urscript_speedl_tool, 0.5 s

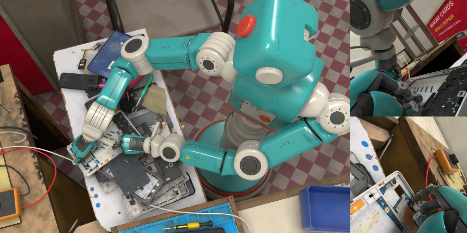R -238 975 259, 0 100 0, -75 0 -67, 33, tips 10 3 72, 9 61 73, 4 28 49, -6 27 43, -14 26 39. L -151 966 305, -58 75 31, 81 58 12, 0, tips 8 -29 80, 14 -32 82, 2 -34 84, -9 -36 81, -18 -30 72. Camera 1019, 0 93 36, 100 0 0

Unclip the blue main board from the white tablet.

speedl(in_tool([0.001, -0.007, -0.001, 0.00, 0.00, 0.00]), a=5) # right
rq_move(130) # right
set_thumb([0.000, 0.000, 0.000]) # right
set_index([0.002, -0.001, 0.000]) # right
set_middle([0.000, 0.000, 0.000]) # right
set_ring([0.000, 0.000, 0.000]) # right
set_little([0.000, 0.000, 0.000]) # right
speedl(in_tool([0.000, 0.000, 0.000, 0.00, 0.00, 0.00]), a=5) # left
rq_move(255) # left
set_thumb([0.000, 0.000, 0.000]) # left
set_index([0.000, 0.000, 0.000]) # left
set_middle([0.000, 0.000, 0.000]) # left
set_ring([0.000, 0.000, 0.000]) # left
set_little([0.000, 0.000, 0.000]) # left
